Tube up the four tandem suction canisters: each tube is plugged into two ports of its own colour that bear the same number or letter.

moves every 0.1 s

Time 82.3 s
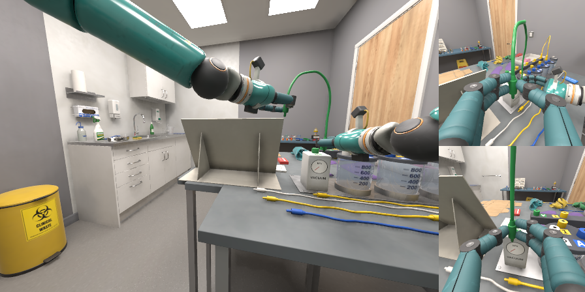C508 R584512369506514599600496495008t500487645i512513646m488513646e605460255 L544487356583511554554505416006t500515644i512491646m488490646e432448300

R494482525 L502520483503486488500e516515506
R494479524 L503518483504484491500e524513504
R494484523 L502521484504482494500e529515504
R495484521500499501500 L502515487505483497500e529514502
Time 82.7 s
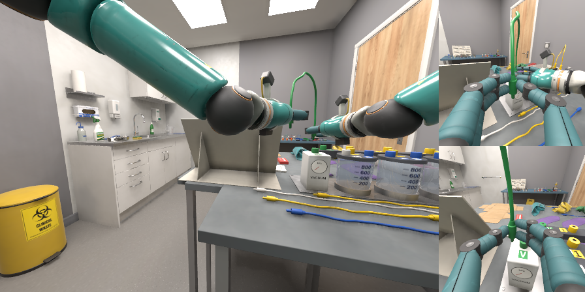C508 R581504380505514599600497495008t500487645i512513646m488513646e599458259 L544495349568498573573502432006t500514644i512491646m488490646e441454302

R495489516 L501514489504486499500e526513501
R497491510 L501507493503490499500
R498495506 L500505495502494500500
L500502498
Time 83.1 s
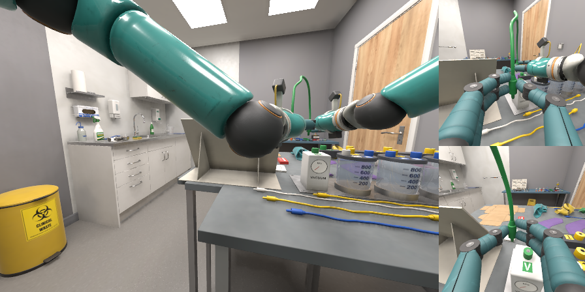C508 R580500384504514599600498496008t500487645i512513646m488513646e595458262 L544498346559495581581504442006t500514644i512491646m488490646e449458302

hold
hold
hold
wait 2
L501498500
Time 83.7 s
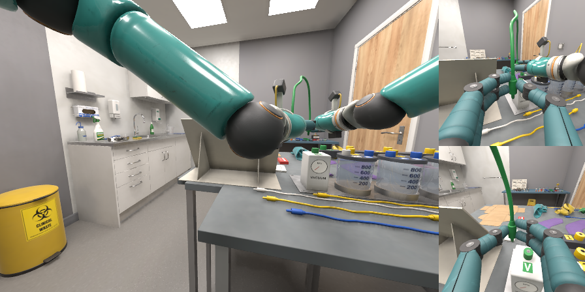C508 R580500384504514599600498496008t500487645i512513646m488513646e595458262 L544498346558495581581504442006t500514644i512491646m488490646e450458302

hold
hold
hold
B504502497
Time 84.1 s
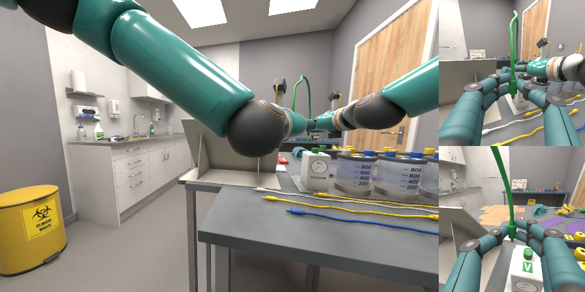C508 R580500384504514599600498496008t500487645i512513646m488513646e595458262 L545498346558495581581504442006t500514644i512491646m488490646e450458302

B516506489
B530511478
R500503506499500500500 B543516470
B550519465
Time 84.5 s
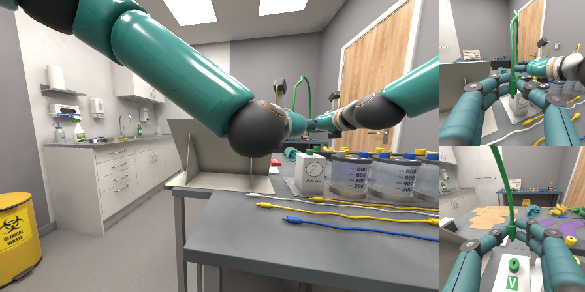C508 R580500384505514599600498496008t500487645i512513646m488513646e595458260 L545498346558495581581504442006t500514644i512491646m488490646e449458299

B552519464
B547517466
B538514473
B524509482
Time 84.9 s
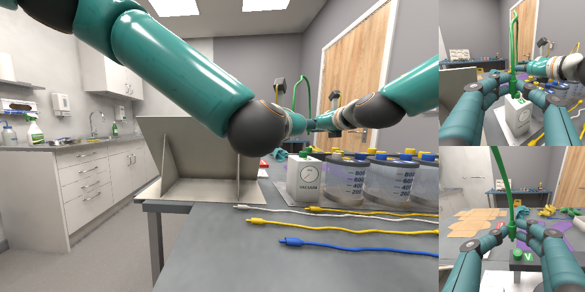C508 R580501384504514599600498496008t500487645i512513646m488513646e595458260 L545498346558495581581504442006t500514644i512491646m488490646e449458299

B509504492
hold
hold
hold
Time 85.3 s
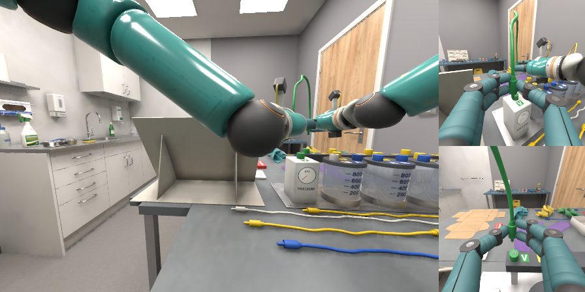C508 R580500384504514599600498496008t500487645i512513646m488513646e595458262 L545497346559494581581504442006t500514644i512491646m488490646e450458303

hold
hold
hold
hold
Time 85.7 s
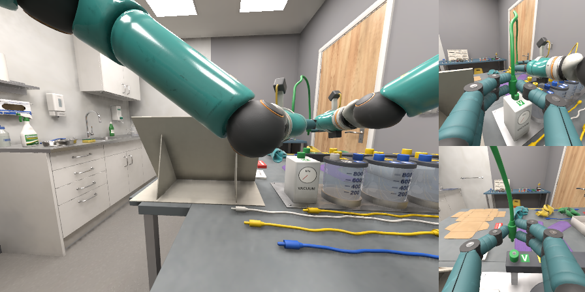C508 R580500384504514599600498496008t500487645i512513646m488513646e595458262 L545498346558495581581504442006t500514644i512491646m488490646e450458302

L500500500
hold
L500500501
R500502502499501500500 L501497501500499501500
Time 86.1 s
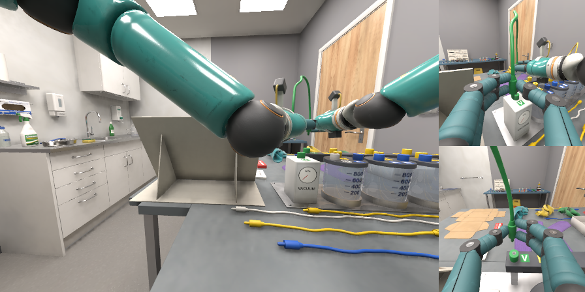C508 R580501384505514599600498496008t500487645i512513646m488513646e595458262 L545498346558495581581504442006t500514644i512491646m488490646e450458302

R501504504499501499500 L501495503
R502509506499502499500 L501495505499499501500
R502515506498502499500 L501496506499498502500
R501514504 L501497504
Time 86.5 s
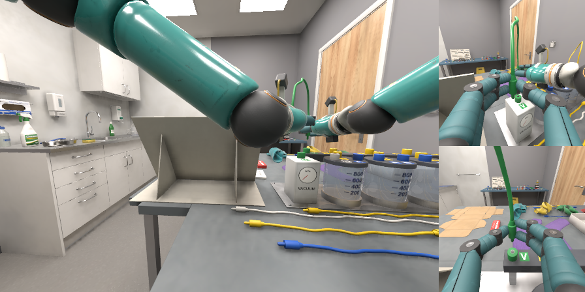C508 R581505386507516598600496493008t500487645i512513646m488513646e592460264 L545496348557497582582506444006t500514644i512491646m488490646e450456301

R500511501
R500507500i500484493 L500499500
R500504500 L500499501
hold
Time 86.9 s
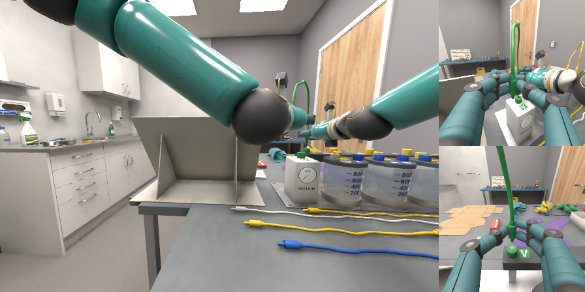C508 R581508386507516598600496493008t500487645i512513646m488513646e592463265 L545495349556497582582506444006t500514644i512491646m488490646e450456301

hold
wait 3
L500500499
L500501499
hold
